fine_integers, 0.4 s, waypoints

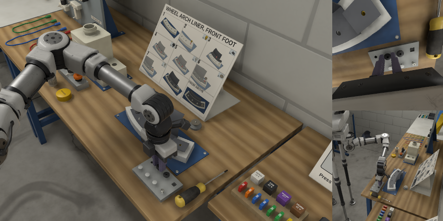R 559 -279 38, 0 0 -100, -40 -92 0, 19. Base. Camera 1 -598 814, 67 35 -66, 46 -89 0
55870,-27870,3807,-30743,6355,-56,1886,0,0,0

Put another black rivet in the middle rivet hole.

56471,-27335,6993,-30744,6351,-53,0,7,-4,0
